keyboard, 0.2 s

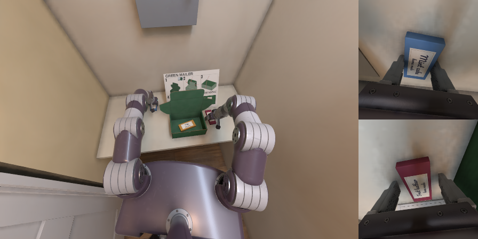R 256 827 545, -8 92 39, -98 0 -19, 82. L -220 828 686, -2 91 40, -100 0 -5, 55. Base. Camera 1695, 0 84 54, 100 0 0

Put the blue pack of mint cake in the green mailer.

L> r1 x11
